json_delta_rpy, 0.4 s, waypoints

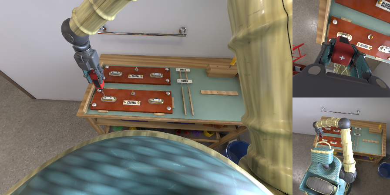R 498 363 228, -1 2 -100, 18 -98 -2, 42. Base. Camera 119 15 699, 55 13 -82, 22 -97 0

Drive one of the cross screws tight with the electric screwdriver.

{"arm": {"position": {"x": 0.0, "y": -1.0, "z": -1.2}, "rotation": {"roll": -0.6, "pitch": 0.3, "yaw": 1.4}, "grip": 0.28}}
